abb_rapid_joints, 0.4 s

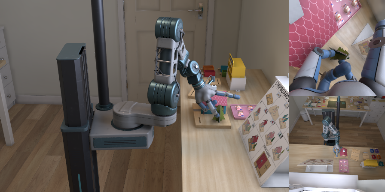R joints 19 -83 3 147 31 16 145, 483 107 67, 52 -7 -85, -7 -100 4, 21, tips 0 -20 157, 127 0 136, 0 20 157, 23 0 98. Torso joints 540. Base. Camera 108 -1387 856, 2 91 -42, 100 -3 -2
MoveAbsJ [19.4,-83.2,3.1,147.2,31.0,16.0,144.8], vmax, fine, tool0;
g_MoveTo 21.3;
Set_thumb [0.0,-20.3,157.4];
Set_index [126.5,0.0,135.5];
Set_middle [0.0,19.9,157.5];
Set_ring [23.5,0.0,98.1];
Set_torso [539.9];
Set_base [0.0,0.0,0.0];

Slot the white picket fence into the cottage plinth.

MoveAbsJ [19.5,-83.9,-4.1,145.0,33.0,24.3,139.9], vmax, fine, tool0;
g_MoveTo 21.6;
Set_thumb [0.0,-20.1,157.3];
Set_index [126.0,0.0,135.1];
Set_middle [0.0,19.6,157.4];
Set_ring [23.5,0.0,98.8];
